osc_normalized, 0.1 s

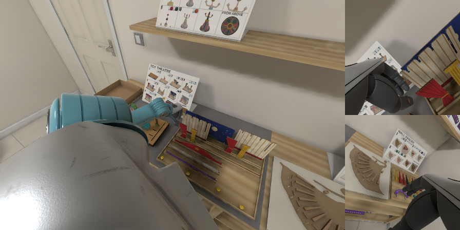R 395 -340 1074, 0 0 -100, 100 0 0, 96, tips 15 -12 123, 21 106 124, 4 106 125. L 356 509 929, 12 9 -99, -87 -47 -15, 12, tips 15 -33 124, 21 -60 125, 4 -61 125. Base. Head 60 45. Camera 74 70 1487, 35 61 -71, 87 -50 0

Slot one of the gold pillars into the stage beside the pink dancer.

[0.000, 0.000, 0.000, 0.000, 0.000, 0.000, -1.00, 0.000, 0.000, 0.000, 0.000, 0.000, 0.000, 0.000, 0.000, 0.000, 0.067, -0.117, -0.004, 0.005, -0.028, 0.006, 0.74, 0.000, 0.000, 0.000, 0.000, 0.000, 0.000, 0.000, 0.000, 0.000, 0.000, 0.000, 0.000, 0.000, 0.000]
